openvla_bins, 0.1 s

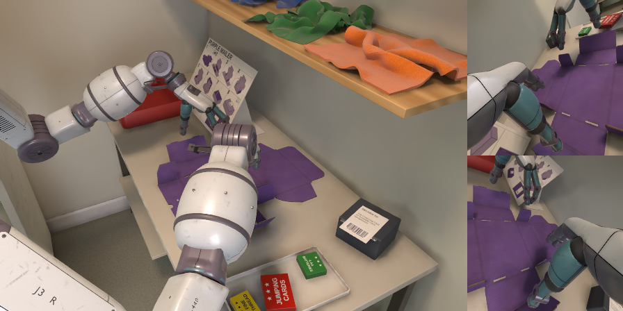R 26 68 1021, 4 77 64, 31 -62 72, 119, tips 21 -14 152, 30 130 153, 6 131 155. L -99 -74 1222, 9 82 56, -95 -10 30, 119, tips 21 14 152, 30 -124 155, 6 -130 155. Base. Camera 779, -1 -82 -58

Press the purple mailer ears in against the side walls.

130 127 130 127 121 126 235 128 131 129 128 125 128 128 125 128 130 127 129 128 131 133 244 128 126 130 128 131 129 128 130 128 128 128 128
